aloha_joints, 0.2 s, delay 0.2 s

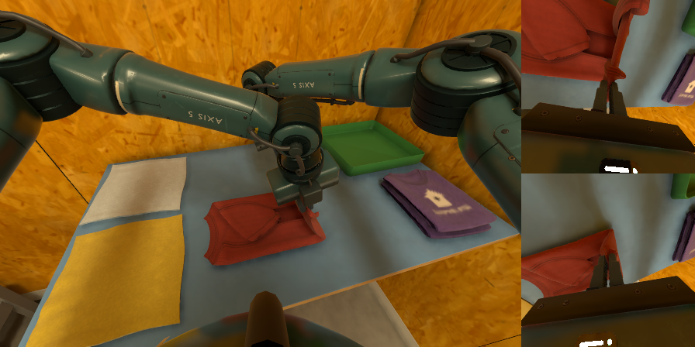R joints 108 0 -117 60 -68 94 39, 530 -52 925, -6 -30 -95, 24 -93 28, 6. L joints 111 8 -103 105 -86 64 -67, 394 -84 924, 21 -22 -95, 25 -93 27, 6. Torso joints 310. Base. Camera 114 2 1246, 76 2 -65, 2 -100 0
[1.934, 0.145, -1.799, 1.829, -1.503, 1.112, -1.175, 0.06, 1.893, 0.002, -2.034, 1.040, -1.189, 1.648, 0.685, 0.05, 0.310, 0.000, 0.000, 0.000]

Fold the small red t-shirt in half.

[1.933, 0.146, -1.799, 1.830, -1.503, 1.111, -1.175, 0.05, 1.893, 0.001, -2.034, 1.039, -1.190, 1.648, 0.685, 0.04, 0.310, -0.016, 0.061, -0.001]
